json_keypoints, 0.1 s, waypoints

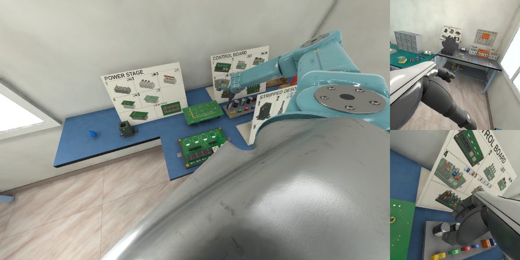R 381 -633 881, -5 -2 -100, 49 -87 0, 38, tips 15 21 125, 21 73 125, 4 73 125. L 421 297 1185, 76 11 -64, 14 -99 0, 96, tips 15 12 123, 21 -106 124, 4 -106 125. Base. Head -44 56. Camera 90 -49 1448, 40 -38 -83, -69 -72 0
{"right": {"points": [386.6, -629.9, 1000.6, 366.8, -607.7, 880.8, 395.2, -657.8, 880.7], "thumb": [15.2, 20.5, 124.8], "index": [20.8, 72.8, 125.3], "middle": [4.2, 73.4, 125.3]}, "left": {"points": [329.6, 283.6, 1261.9, 428.9, 239.4, 1184.7, 412.1, 354.2, 1184.6], "thumb": [15.2, 12.0, 123.1], "index": [21.2, -105.6, 124.3], "middle": [4.1, -106.2, 125.3]}, "base": [0.0, 0.0, 0.000], "head": [-0.762, 0.979]}

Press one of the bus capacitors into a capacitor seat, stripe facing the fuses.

{"right": {"points": [382.3, -637.8, 984.8, 367.3, -613.3, 864.8, 394.9, -663.5, 864.8], "thumb": [14.4, 20.2, 123.9], "index": [20.8, 72.9, 125.3], "middle": [4.3, 73.5, 125.3]}, "left": {"points": [329.0, 282.6, 1261.3, 428.3, 238.5, 1184.1, 411.4, 353.3, 1184.1]}, "base": [-0.1, -0.2, 0.000], "head": [-0.753, 0.976]}
